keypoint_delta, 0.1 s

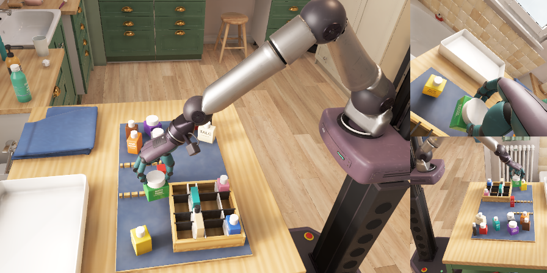R -97 699 680, 0 100 0, -98 0 -19, 46, tips 15 16 124, 24 77 125, 6 78 125, -10 42 56, -22 42 51. Base. Camera 872, 4 63 78, 100 -6 0

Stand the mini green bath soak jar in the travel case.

R526491504482500507517500490t501519497i499490499m500491498r500500500l501499501 B500500500
